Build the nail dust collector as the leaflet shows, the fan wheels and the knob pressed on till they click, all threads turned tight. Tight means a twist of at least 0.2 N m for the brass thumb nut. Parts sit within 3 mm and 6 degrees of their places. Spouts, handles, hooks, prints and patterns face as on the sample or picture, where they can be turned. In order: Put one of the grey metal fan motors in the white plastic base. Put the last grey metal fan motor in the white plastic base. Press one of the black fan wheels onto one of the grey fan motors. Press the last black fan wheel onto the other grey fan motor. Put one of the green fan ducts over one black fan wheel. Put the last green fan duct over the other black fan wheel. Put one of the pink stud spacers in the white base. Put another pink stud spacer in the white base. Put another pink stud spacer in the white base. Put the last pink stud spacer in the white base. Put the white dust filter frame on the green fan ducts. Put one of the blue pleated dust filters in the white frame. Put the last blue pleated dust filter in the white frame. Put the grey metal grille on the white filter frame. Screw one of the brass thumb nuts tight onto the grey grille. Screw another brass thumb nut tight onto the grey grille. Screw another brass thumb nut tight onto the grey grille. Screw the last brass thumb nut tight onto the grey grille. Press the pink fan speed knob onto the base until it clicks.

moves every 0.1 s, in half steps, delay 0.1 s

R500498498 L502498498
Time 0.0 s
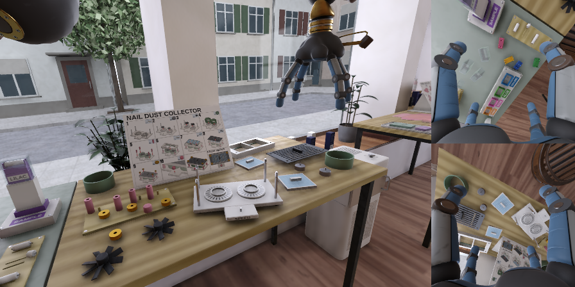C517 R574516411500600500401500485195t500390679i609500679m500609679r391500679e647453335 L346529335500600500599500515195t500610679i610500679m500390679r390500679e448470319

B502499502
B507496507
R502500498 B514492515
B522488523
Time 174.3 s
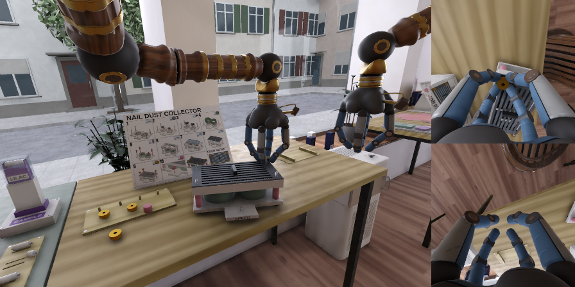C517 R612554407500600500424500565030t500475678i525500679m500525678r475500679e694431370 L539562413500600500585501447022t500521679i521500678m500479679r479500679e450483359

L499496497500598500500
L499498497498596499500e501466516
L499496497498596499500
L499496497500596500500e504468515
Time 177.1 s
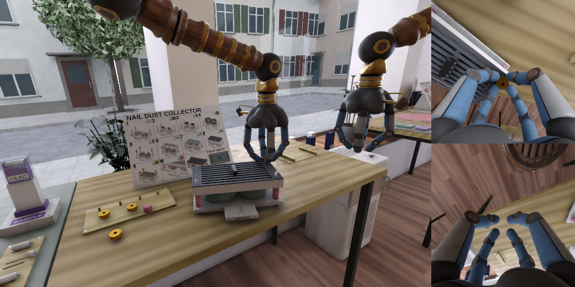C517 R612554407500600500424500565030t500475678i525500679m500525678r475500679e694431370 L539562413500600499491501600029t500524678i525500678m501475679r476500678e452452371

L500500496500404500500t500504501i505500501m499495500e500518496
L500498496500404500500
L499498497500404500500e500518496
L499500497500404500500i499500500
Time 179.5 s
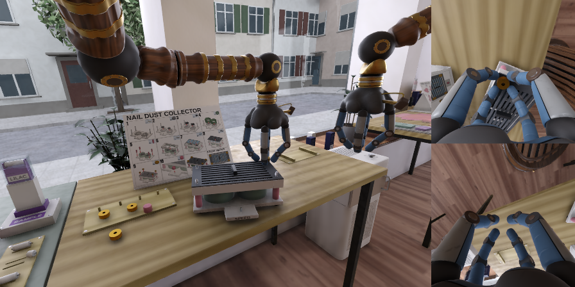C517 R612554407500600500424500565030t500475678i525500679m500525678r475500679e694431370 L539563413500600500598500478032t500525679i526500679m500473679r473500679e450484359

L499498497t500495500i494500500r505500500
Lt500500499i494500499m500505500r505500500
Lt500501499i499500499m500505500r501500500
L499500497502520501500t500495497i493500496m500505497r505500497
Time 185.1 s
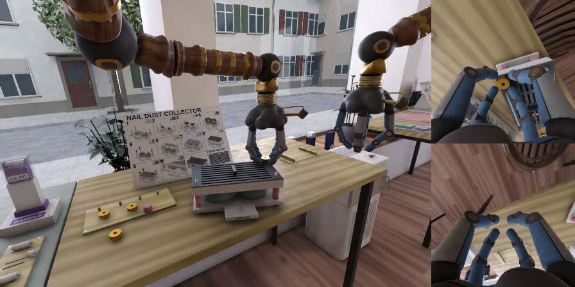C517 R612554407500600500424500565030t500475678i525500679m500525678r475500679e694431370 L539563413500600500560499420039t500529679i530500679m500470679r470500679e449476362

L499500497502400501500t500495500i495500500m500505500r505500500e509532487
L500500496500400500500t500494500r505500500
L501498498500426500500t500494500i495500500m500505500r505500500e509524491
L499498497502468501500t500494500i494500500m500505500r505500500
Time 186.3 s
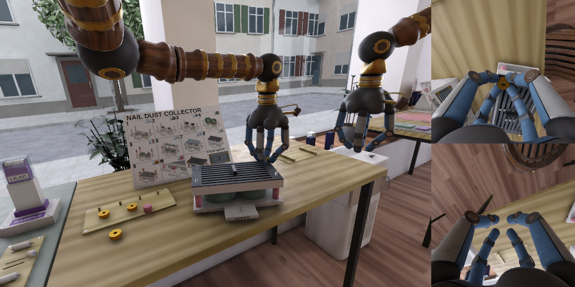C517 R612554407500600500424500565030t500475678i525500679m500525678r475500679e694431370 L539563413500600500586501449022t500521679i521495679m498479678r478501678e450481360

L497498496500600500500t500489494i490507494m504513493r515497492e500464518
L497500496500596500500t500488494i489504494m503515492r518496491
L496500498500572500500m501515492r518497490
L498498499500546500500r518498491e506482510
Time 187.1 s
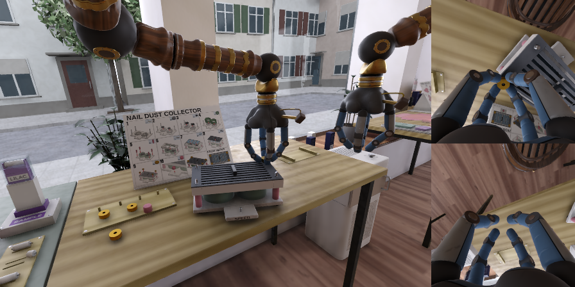C517 R612554407500600500424500565030t500475678i525500679m500525678r475500679e694431370 L539563413501600499494500400022t500521679i519500677m501479678r478500679e449471364

L498498499502538501500e505486507
L498498499500560500500i488503494m499515492
L497500501500584500500e508478511
L498498499502594501500
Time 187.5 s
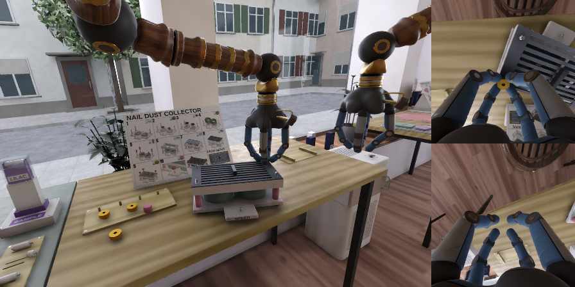C517 R612554407500600500424500565030t500475678i525500679m500525678r475500679e694431370 L539563413500600499464499407022t500520679i520500678m501479678r478500679e449468365

L500498500503596499500e507472512
L499498502501596498500
L499498502500596500500e509480509
L500498500502596501500e511478510
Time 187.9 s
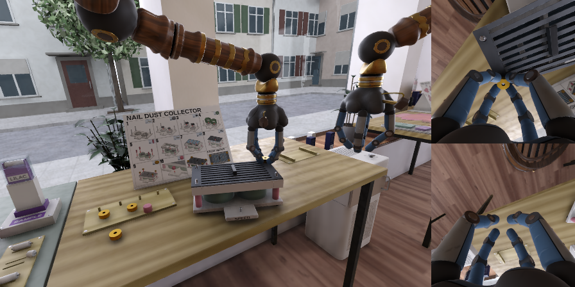C517 R612554407500600500424500565030t500475678i525500679m500525678r475500679e694431370 L539563412500600499411500454022t500520679i520500678m501479678r478500679e449462368

L500500500503596499500t499488493m498515492r517497490
L502498501501596498500e507480508
L502498501501596498500
L502498501501598498500e510484507
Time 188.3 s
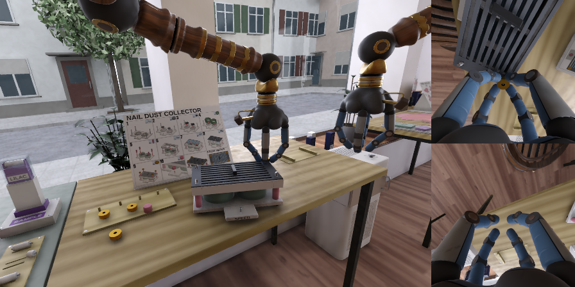C517 R612554407500600500424500565030t500475678i525500679m500525678r475500679e694431370 L539563413500600499403500524022t500520679i520500678m501479678r478500679e450458369

L503498499501598498500
L503498499500596500500e510482507
L503498499501596498500
L503498499501596498500t499488494i488504494m497515492e508484506
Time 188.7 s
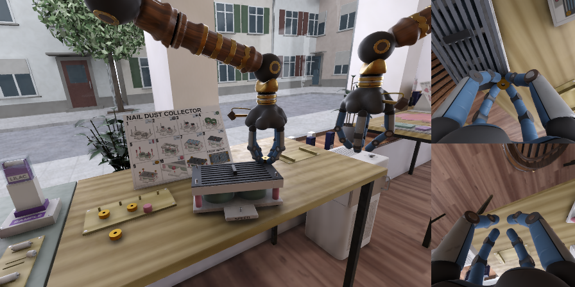C517 R612554407500600500424500565030t500475678i525500679m500525678r475500679e694431370 L539563413499600499452500588022t500520678i520500678m501479678r478500678e452454371

L504498497501596498500t499491496i491503496m497512494r513498493
L504498497501596498500t500497499i497501499m499504498r505499498
L502498496501594498500t500501500i501500500m501500500r499500500e509490504
L502498496500538500500t500502500i501500500m501499500
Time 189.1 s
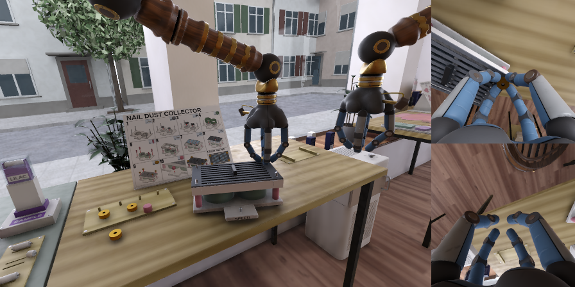C517 R612554407500600500424500565030t500475678i525500679m500525678r475500679e694431370 L539563413500600499522501597023t500521679i521499678m499478678r478501678e452451371

L501498498500460500500t500502499i501501499m503498500r498499500
L499498497501416498500t500502499i501501499m502498499r497499500e497516496
L499498497503404499500t500506500i505500499m500495500r494500500
L499498497502404501500t500506500i507500500m499494500e501512498
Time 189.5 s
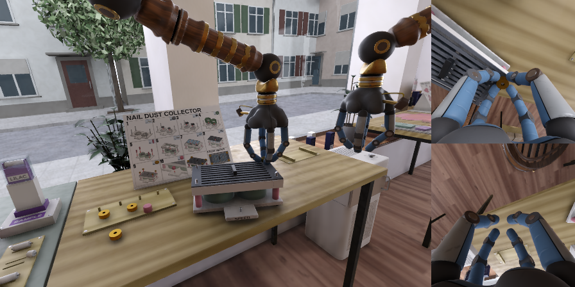C517 R612554407500600500424500565030t500475678i525500679m500525678r475500679e694431370 L539563413500600500493500600029t500524678i524500678m501475678r476500678e452451371

L500500496500404500500i507500500m499494500r496500500
L502498496500404500500t500502500i503500501m499498500e502518496
L500498496500404500500
L499498497500404500500e502518496
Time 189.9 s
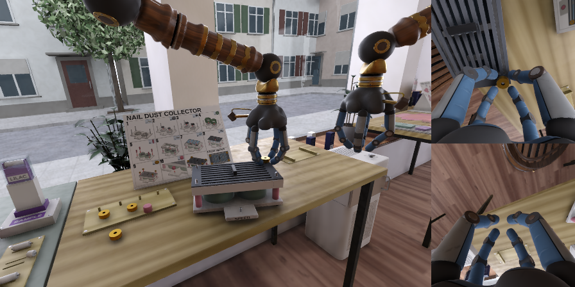C517 R612554407500600500424500565030t500475678i525500679m500525678r475500679e694431370 L539563413500600500428500569039t500529678i530500678m500470678r471500678e451455370

L499500497500404500500
L498498499500404500500t500501500e502518496
L499498497500404500500
L499500497500404500500e501522494
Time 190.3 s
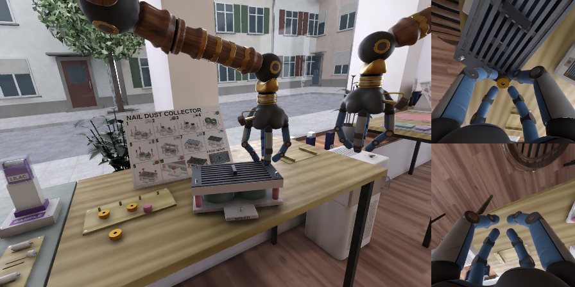C517 R612554407500600500424500565030t500475678i525500679m500525678r475500679e694431370 L539563413500600500400500503040t500530679i530500679m500470678r471500678e450458369

L499500497500404500500
L499498497500404500500e501520494
L500498496500406500500
L499498497502406501500e501522494
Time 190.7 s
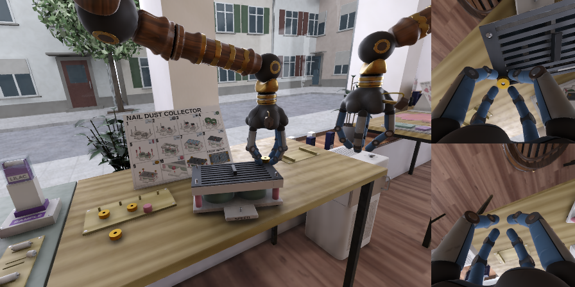C517 R612554407500600500424500565030t500475678i525500679m500525678r475500679e694431370 L539563413500600499424500436040t500530678i530500679m500470678r471500678e450463367

L499500497502404501500
L499498497500404500500e502526492
L500498496500404500500
L499498497500404500500e503526490
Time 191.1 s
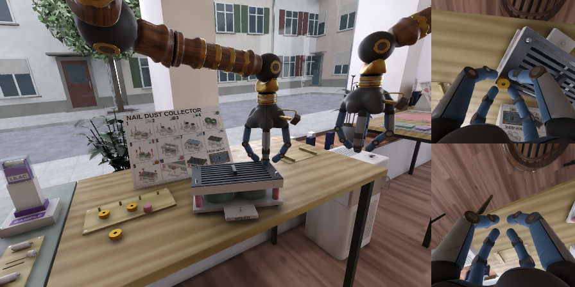C517 R612554407500600500424500565030t500475678i525500679m500525678r475500679e694431370 L539563413500600499486499401040t500530678i530500679m500470678r471500678e449469365

L499500497500404500500
L499500497502404501500e504528488
L500500496502404501500
L499498497502402501500e506530487
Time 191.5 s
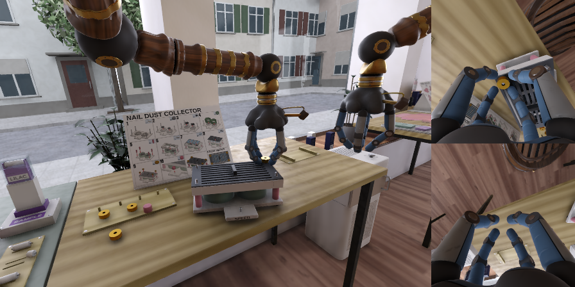C517 R612554407500600500424500565030t500475678i525500679m500525678r475500679e694431370 L539563413500600500556500417040t500530678i530500679m500470678r471500678e449475363

L499498497500400500500t500496500i495500500m500504500r504500500
L501498498501400498500e509532487
L500500496502416501500t500496500i495500500m500504500r504500500
L499498497502454501500t500496500i495500500m500504500r504500500
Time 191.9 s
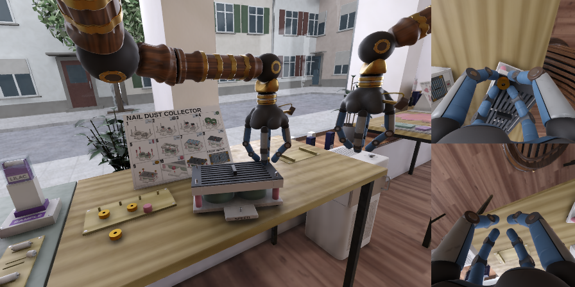C517 R612554407500600500424500565030t500475678i525500679m500525678r475500679e694431370 L539563413500600500597500477033t500526678i526500679m500473679r474500679e450482359

Lt500496500i495500500m500504500r504500500
Lt500496500i495500500m500504500r504500500
Lt500496500i495500500m500505500r499500500
L499500497500514500500t500496500i499500500m500501500r499500500
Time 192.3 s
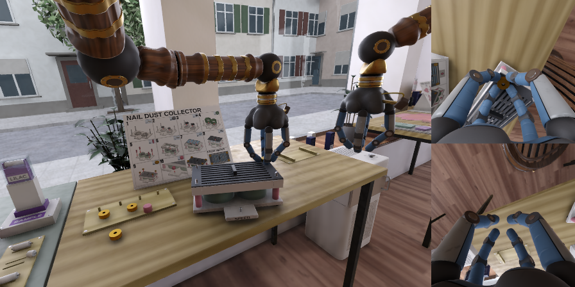C517 R612554407500600500424500565030t500475678i525500679m500525678r475500679e694431370 L539563413500600500599500489026t500522679i521500679m500477679r477500679e450484358

L499500497500550500500t500496498i492500496m500508496r509500496e501480512
L500500496500584500500t500489493i482500489m501517490r520500490
L500498496500598500500t500483489i471502481m502526484r528500484e497464519
L500498496500600500500t500487492i477506486m503519489r521497489
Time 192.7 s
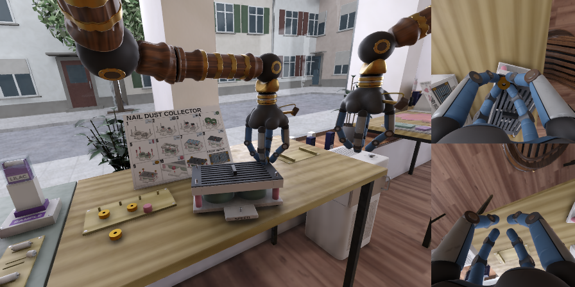C517 R612554407500600500424500565030t500475678i525500679m500525678r475500679e694431370 L539563413500600500585500448022t500521678i521494679m498479678r477502678e450481360

L500498496498600499500t500485491i475512484m504520488r523496487e503466517
L498498495498600499500t500483491i473518483m505522487r525494486
L498498495500600500500t500482489i478507486m505524485r526494484e504466515
L497498496500600500500t500482490m507524485
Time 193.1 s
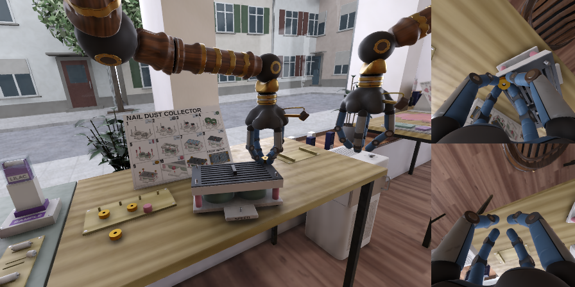C517 R612554407500600500424500565030t500475678i525500679m500525678r475500679e694431370 L539563413500600500527500404022t500521678i516492677m495480678r478506678e449474363

L496496498500600500500i479508487m510525485r526488485e506470514
L498496499500600500500i480512488m513525484r524486486
L501496498501600498500i479516488m514524485r520482488e506470514
L501496498501602498500i481520488m515526484r519479488
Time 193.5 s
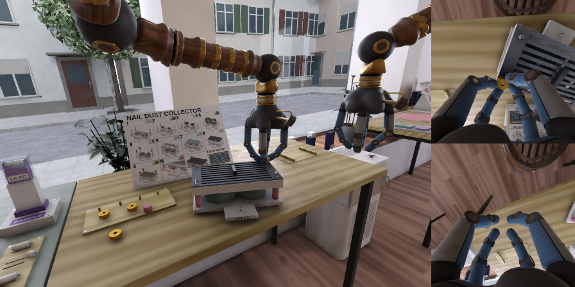C517 R612554407500600500424500565030t500475678i525500679m500525678r475500679e694431370 L539563413500600499455499411020t500520678i513484674m493480677r483511676e449468366

L500496500502598501500t499483490i484523490r519478488
L505496494500574500500t499483490i482525489m514522486r516483490e509480509
L502496492501548498500t499482489i483526489m514518487r513494492
L499496493501536498500t499481489i484527490m515517488r512495493
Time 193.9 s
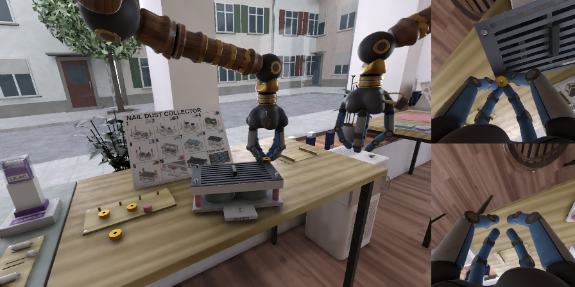C517 R612554407500600500424500565030t500475678i525500679m500525678r475500679e694431370 L539563414499600499412499452017t500522678i513482674m496485675r487497674e450462368

L497496492501532498500t499480488i482526489m511514491r515503490
L496496494501532498500t499480488i482526489m501517489
L495498493500532500500
L494498495500536500500e504488504
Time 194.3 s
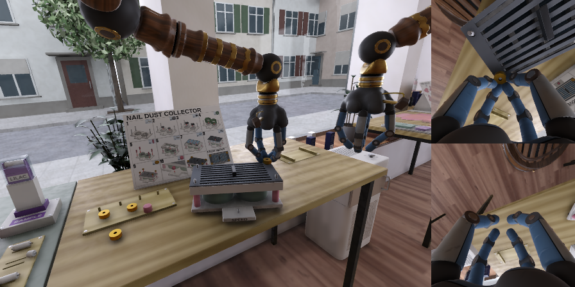C517 R612554407500600500424500565030t500475678i525500679m500525678r475500679e694431370 L540563413500600500403500475012t500520678i515484675m499489674r492502671e450461368

L493498496500548500500t499481489e504486504
L493496496500558500500t499481488i483527490e504488504
L491496496500560500500t500485491i478516487e503490504
L491498496500560500500e503488504
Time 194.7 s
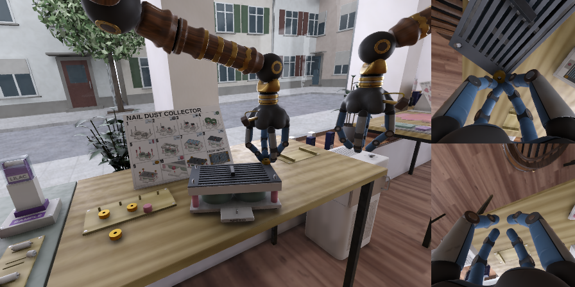C517 R612554407500600500424500565030t500475678i525500679m500525678r475500679e694431370 L540563413500600500401500513007t500517676i514485675m499491672r495504670e451458369

L490496497500562500500e504488504
L490496497500562500500i481516488r509496495e504490504
L490500497502562501500e504492504
L492500498501562503500t500486492e507494504
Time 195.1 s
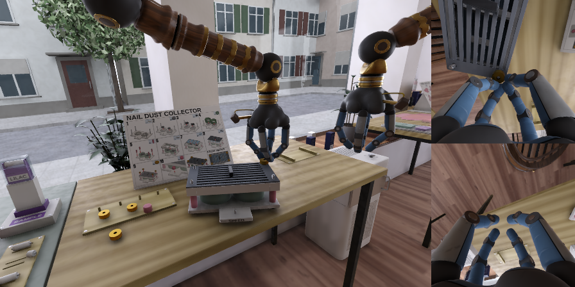C517 R612554407500600500424500565030t500475678i525500679m500525678r475500679e694431370 L540562413501600500417501556006t500517676i509485673m495491672r495504670e451456370

L491500500499562502500t500503503i506515506m505491507r488496509e507492504
L491500500500560500500t500501503i506514507m507493507r489496509e506488505
L489500499502560501500t500500502i506513507m508495505r491496508
L488502501502562501500t500496501i505512506m508503502r498498504
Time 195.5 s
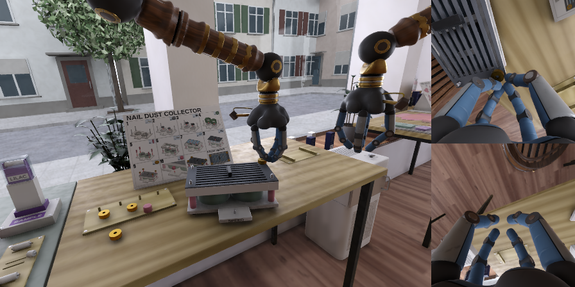C517 R612554407500600500424500565030t500475678i525500679m500525678r475500679e694431370 L540562412501600499451501587016t500518678i506488673m493483679r487501677e452453371

L487502503502562501500t500495500i504511505m507506499r503500501
L489504504502560501500t500495500i504510505m506508499r505500500e507492504
L489504504502560501500t500495500i503509505m507510498r506500500e509490504
L491504505502562501500t500495500i503509505m507510498r506500500e507492504
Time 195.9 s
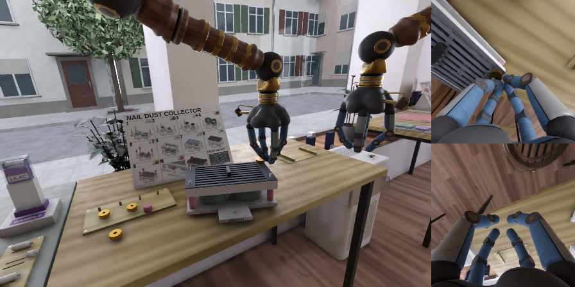C517 R612554407500600500424500565030t500475678i525500679m500525678r475500679e694431370 L540562412500600499495501600011t500513679i503492674m493482681r488500680e452451371

L491506504502562501500t500494499m507511497r507500498e505496503
L491506504502554501500t500495497i502507501m507513494r509500495
L492506503502530501500t500494497i502507501m507513494r511500495
Li502507501
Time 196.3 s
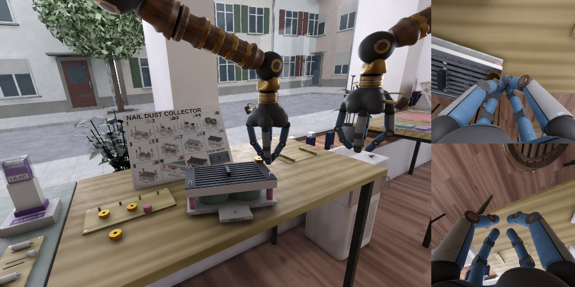C517 R612554407500600500424500565030t500475678i525500679m500525678r475500679e694431371 L540562412500600500536500593007t500511680i501494675m492484682r488501681e453449372

Lr510499495
hold
L499498497500500500500i502506501m506511495
Li502506501
